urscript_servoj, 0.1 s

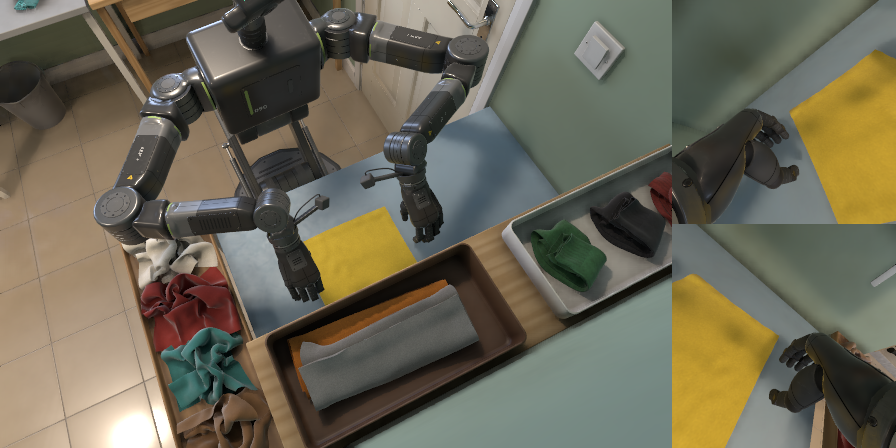R joints 106 38 -90 105 -117 79 -111, 564 -127 97, -1 0 -100, 100 -1 -1, 45, tips 15 17 125, 21 77 125, 4 77 125, -13 78 122, -28 80 110. L joints 105 42 -89 105 63 -78 66, 565 151 97, -1 0 -100, -100 0 1, 45, tips 15 -17 124, 21 -76 126, 4 -77 125, -13 -77 122, -28 -79 109. Torso joints 191. Base. Camera 844 -173 1043, -36 16 -92, 46 89 -3
servoj([1.8423, 0.6666, -1.5644, 1.8239, -2.0463, 1.3818, -1.9324]) # right
rq_move(136) # right
set_thumb([0.015, 0.017, 0.125]) # right
set_index([0.021, 0.077, 0.125]) # right
set_middle([0.004, 0.077, 0.125]) # right
set_ring([-0.013, 0.078, 0.122]) # right
set_little([-0.028, 0.080, 0.110]) # right
servoj([1.8290, 0.7357, -1.5506, 1.8409, 1.0951, -1.3558, 1.1562]) # left
rq_move(137) # left
set_thumb([0.015, -0.017, 0.124]) # left
set_index([0.021, -0.076, 0.126]) # left
set_middle([0.004, -0.077, 0.125]) # left
set_ring([-0.013, -0.077, 0.122]) # left
set_little([-0.028, -0.079, 0.109]) # left
set_torso([0.191])
set_base([0.000, 0.000, 0.0000])

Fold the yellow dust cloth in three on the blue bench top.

servoj([1.8468, 0.7052, -1.5625, 1.9294, -2.0584, 1.4120, -1.8778]) # right
rq_move(137) # right
set_ring([-0.012, 0.078, 0.122]) # right
servoj([1.8298, 0.7748, -1.5427, 1.9458, 1.0856, -1.3924, 1.2048]) # left
set_middle([0.004, -0.077, 0.126]) # left
set_ring([-0.013, -0.078, 0.122]) # left
set_base([0.000, 0.000, 0.0001])
